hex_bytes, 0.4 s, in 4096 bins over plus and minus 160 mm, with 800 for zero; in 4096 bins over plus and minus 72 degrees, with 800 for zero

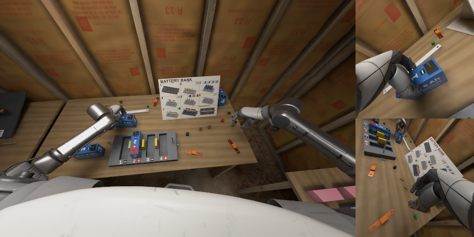R 342 566 350, 0 100 0, -78 0 63, 21, tips 15 32 134, 26 69 135, 7 70 135, -11 43 71. L -380 671 469, 0 100 0, 2 0 -100, 44, tips 14 -21 134, 26 -81 136, 7 -81 135, -11 -44 62. Base. Head 5 55. Camera 759, 0 82 57, 100 0 0

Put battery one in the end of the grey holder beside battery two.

800806800800800800CBD80080080080080080080080080080080080080D86B4DB7FC801862B738008008008008008008008008008007E07F2800800800800800
